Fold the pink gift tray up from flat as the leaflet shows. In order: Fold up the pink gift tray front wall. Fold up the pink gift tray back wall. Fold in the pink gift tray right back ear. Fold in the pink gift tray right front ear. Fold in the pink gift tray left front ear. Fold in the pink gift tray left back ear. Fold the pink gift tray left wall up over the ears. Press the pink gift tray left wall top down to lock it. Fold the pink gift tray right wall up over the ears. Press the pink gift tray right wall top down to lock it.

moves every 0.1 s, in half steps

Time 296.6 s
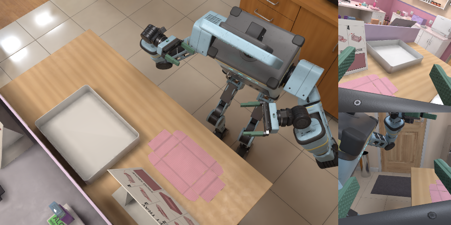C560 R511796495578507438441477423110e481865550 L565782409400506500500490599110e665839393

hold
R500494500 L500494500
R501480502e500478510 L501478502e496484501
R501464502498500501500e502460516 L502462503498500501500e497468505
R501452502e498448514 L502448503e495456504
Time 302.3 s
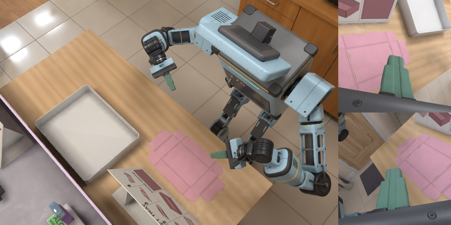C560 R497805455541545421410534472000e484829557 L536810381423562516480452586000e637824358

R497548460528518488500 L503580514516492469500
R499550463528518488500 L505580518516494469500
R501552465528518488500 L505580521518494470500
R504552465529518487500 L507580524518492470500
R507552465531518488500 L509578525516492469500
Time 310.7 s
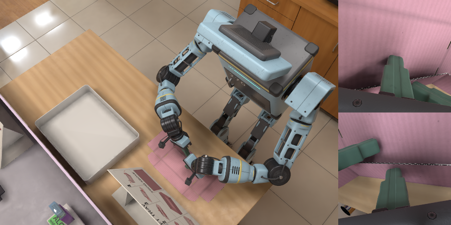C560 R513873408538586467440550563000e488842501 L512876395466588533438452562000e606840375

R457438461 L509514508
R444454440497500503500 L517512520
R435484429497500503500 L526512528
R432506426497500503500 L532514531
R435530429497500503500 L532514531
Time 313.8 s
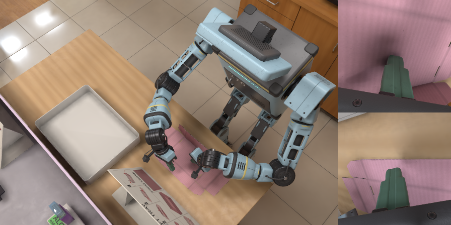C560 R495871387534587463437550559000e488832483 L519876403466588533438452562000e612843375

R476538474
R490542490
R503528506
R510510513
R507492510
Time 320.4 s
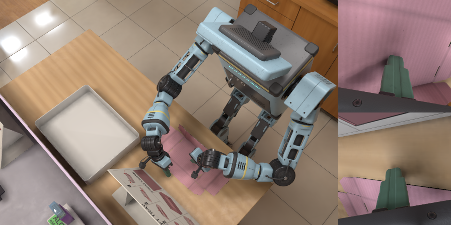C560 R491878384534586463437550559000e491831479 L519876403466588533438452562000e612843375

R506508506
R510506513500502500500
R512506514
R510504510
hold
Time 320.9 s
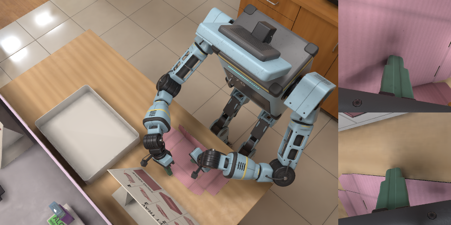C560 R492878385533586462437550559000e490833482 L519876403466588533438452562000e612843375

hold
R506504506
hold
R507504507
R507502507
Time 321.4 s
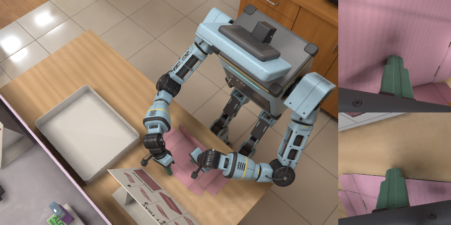C560 R493878386532586461437550559000e490833482 L519876403466588534438452562000e612843375

R507500507
R507498507
R507492507
R509484508
R511478511e500502503
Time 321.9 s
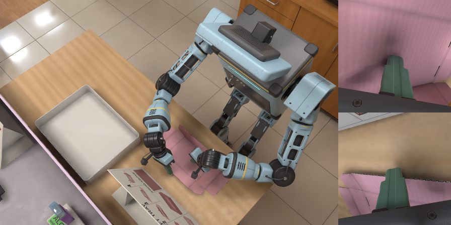C560 R493875386532586461437550559000e489833483 L519876403466588534438452562000e613843375

R513476513e499504504
R516478515
R513484513
R496506496
R478528476
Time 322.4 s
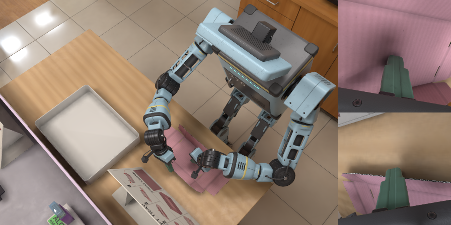C560 R494871387533586462437550559000e489833484 L519876403466588533438452562000e612843375

R478538476
R487538487
R494528497
hold
hold
hold
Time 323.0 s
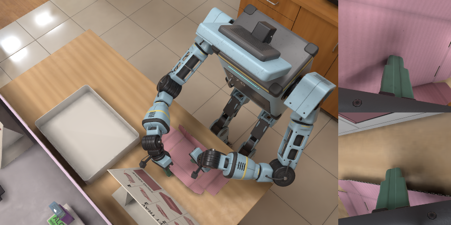C560 R491878384533586462437550559000e491832480 L519876403466588533438452562000e612843375

R506504506
R512502514
R509492511
R506482508
R509476511
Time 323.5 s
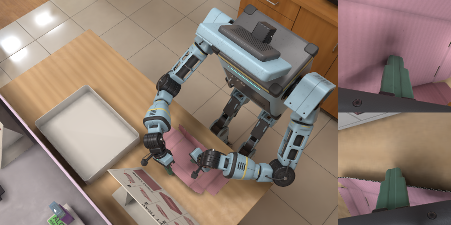C560 R493876386533586462437550559000e490833482 L519876403466588534438452562000e612843375

R512474514
R516472524
R520470534
R526478545
R532490550
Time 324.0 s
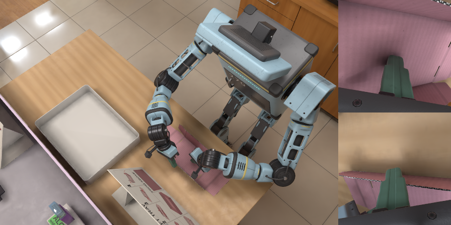C560 R499868393533586462437550559000e487835490 L519876403466588534438452562000e612843375

R536510549
R539528543
R532538531
R520538517
R516534510
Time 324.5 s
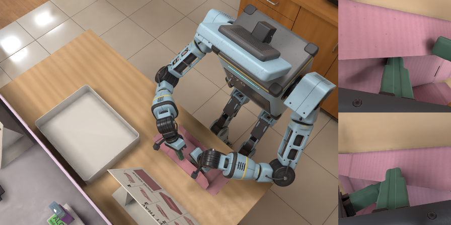C560 R507872402533586460437551559000e488841500 L519876403466588533438452562000e612843375

R510532507
hold
R503522503507498498500
R479502493507496504500
R449480481506492508500
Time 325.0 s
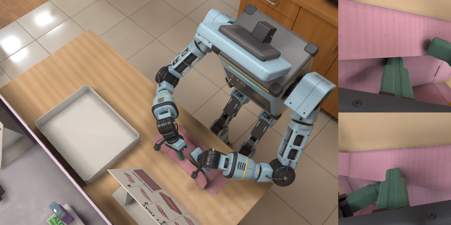C560 R506873402533587462436550559000e487840499 L519876403466588533438452562000e612843375

R422472480503492511500
R414474489503494511500
R411490503503494511500
R414506511502494510500
R422530517502494510500
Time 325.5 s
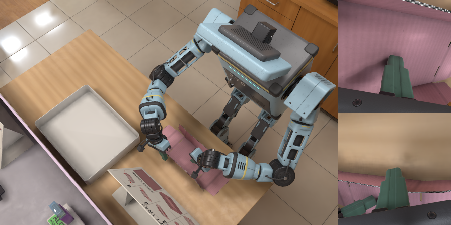C560 R486868401527590466428542556000e481831495 L519876403466588533438452562000e612843375

R437544522502494510500
R464534537502496507500e498512531
R487518551
R498510557
R507510556
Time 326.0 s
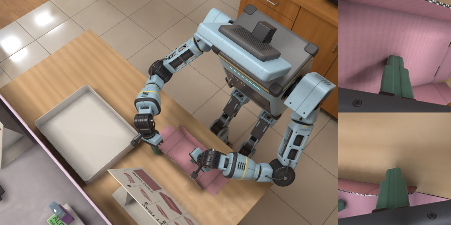C560 R476876413522592468424537554000e479833505 L519876403466588533438452562000e612843375

R535508556
R566504553
R582504524
R583504489
R567504457
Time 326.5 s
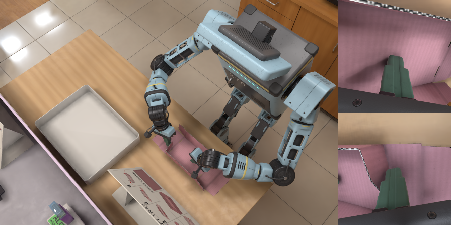C560 R493876421522592468424537554000e481838515 L519876403466588533438452562000e612843375

R546504441
R519502435
R500502439
R494502463
R496502487
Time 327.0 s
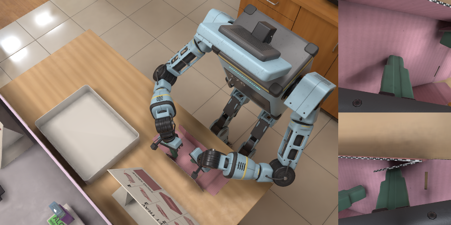C560 R499877407523592469424537554000e485838500 L519876403466588534438452562000e612843375

hold
hold
R515480534499492501500
R532460567497484503500
R535452584499482504500
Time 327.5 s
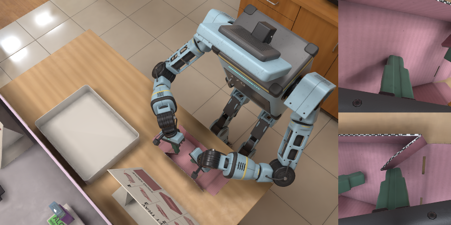C560 R502872414523592468421537549000e483838507 L519876403466588534438452562000e612843375

R534454586500482503500
R534460589500482503500
R534470591500482503500
R534490591499482501500
R534518586499482501500
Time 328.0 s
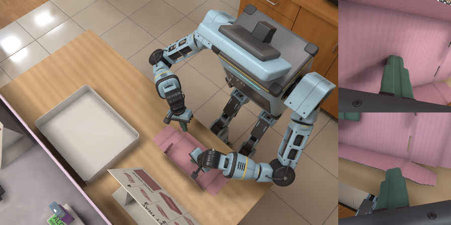C560 R512863438525592471412534534000e479835526 L519876403466588533438452562000e612843375

R529554559500482503500
R513578527500484503500
R465562505499490501500
R419532491
R415510462
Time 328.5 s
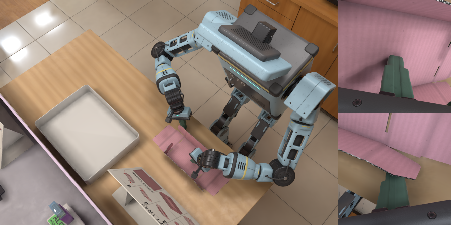C560 R508876446526593472408532524000e481835536 L519876403466588533438452562000e612843375

R432504432
R472504414
R510502412
R540502430
R556502454
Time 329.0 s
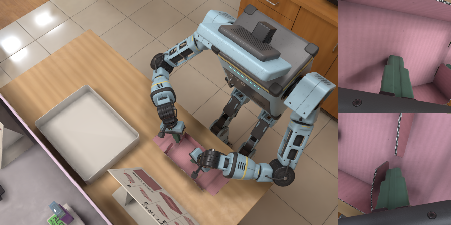C560 R504877426526593473409533524000e481838517 L519876403466588533438452562000e612843375

R560502478
R557502496
R534502502
R510500498500498500500
R496500487500490503500
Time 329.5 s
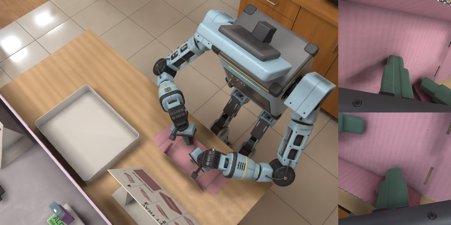C560 R515877424525593472408532524000e484841513 L519876403466588533438452562000e612843375

R490500479500482506500 L500522503
R488500475499480507500 L500510503
R490500473499480507500 L504494501
R490502476499480507500 L525464497499502499500
R491502478496480507500 L552436489494506500500
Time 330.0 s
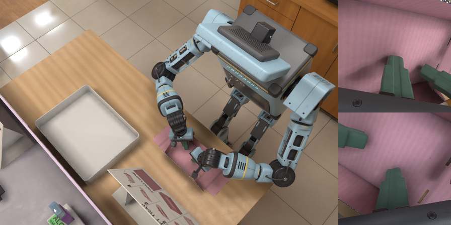C560 R512877417524594476404526506000e483838505 L521873403467588533438453563000e613842374

R493504479496482507500 L571436490494508500500
R493506479499482507500 L582446499496506499500
R493512482499484507500 L589462506496506499500
R493518485500486506500 L594474510496508499500
R496522490500492503500 L594500518497508497500
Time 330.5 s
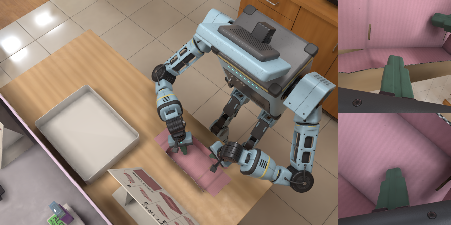C560 R511878412522595478403520490000e483836499 L543860403469590530442457569000e630837367

R499526496 L587528520496508499500
R500526500500500500500 L558560517496508499500
L527578509497506497500
L507558482499504499500
L499526452
